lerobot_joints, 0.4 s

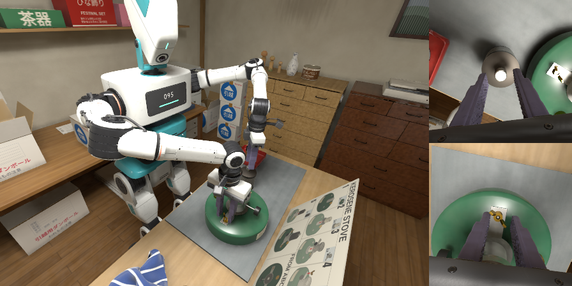R joints 101 21 -113 79 -75 74 -41, 528 -111 99, 0 1 -100, -100 -7 0, 34. L joints 109 33 -113 98 -75 77 -80, 472 150 143, 0 0 -100, 64 -77 0, 42. Torso joints 374. Base. Camera 754 -507 682, -50 68 -54, 79 61 5
{"right_j1.pos": 101.3, "right_j2.pos": 21.1, "right_j3.pos": -112.5, "right_j4.pos": 78.9, "right_j5.pos": -75.3, "right_j6.pos": 74.1, "right_j7.pos": -40.5, "right_grip.pos": 26, "left_j1.pos": 109.4, "left_j2.pos": 32.8, "left_j3.pos": -112.6, "left_j4.pos": 97.6, "left_j5.pos": -75.1, "left_j6.pos": 76.5, "left_j7.pos": -80.1, "left_grip.pos": 33, "t1.pos": 373.8, "forward.pos": 0.0, "left.pos": 0.0, "turn_left.pos": 0.0}

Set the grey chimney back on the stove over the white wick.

{"right_j1.pos": 99.5, "right_j2.pos": 21.4, "right_j3.pos": -110.8, "right_j4.pos": 77.8, "right_j5.pos": -77.2, "right_j6.pos": 75.1, "right_j7.pos": -64.2, "right_grip.pos": 27, "left_j1.pos": 109.4, "left_j2.pos": 32.8, "left_j3.pos": -112.5, "left_j4.pos": 97.6, "left_j5.pos": -75.1, "left_j6.pos": 76.6, "left_j7.pos": -80.0, "left_grip.pos": 33, "t1.pos": 373.8, "forward.pos": 0.0, "left.pos": -0.1, "turn_left.pos": 0.0}
